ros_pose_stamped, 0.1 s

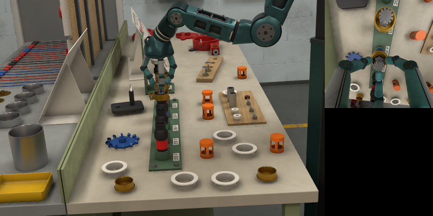R 378 -358 174, -1 -7 -100, -51 86 -6, 36, tips 0 -27 152, 23 13 153, -23 13 152. Base. Camera 1244 934 668, -52 -78 -35, -81 58 -7
pose: {position: {x: 0.3782, y: -0.3576, z: 0.1738}, orientation: {x: 0.267, y: -0.963, z: 0.034, w: 0.017}}
gripper: {position: 0.0363}
thumb: {thumb_x: 0.0000, thumb_y: -0.0266, thumb_z: 0.1522}
index: {index_x: 0.0227, index_y: 0.0131, index_z: 0.1526}
middle: {middle_x: -0.0230, middle_y: 0.0133, middle_z: 0.1521}
base: {forward: 0.0000, left: 0.0000, turn_left: 0.000}

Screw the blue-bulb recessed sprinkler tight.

pose: {position: {x: 0.3793, y: -0.3568, z: 0.1751}, orientation: {x: 0.266, y: -0.964, z: 0.003, w: -0.001}}
gripper: {position: 0.0365}
thumb: {thumb_x: 0.0000, thumb_y: -0.0266, thumb_z: 0.1523}
index: {index_x: 0.0226, index_y: 0.0130, index_z: 0.1525}
middle: {middle_x: -0.0230, middle_y: 0.0131, middle_z: 0.1522}
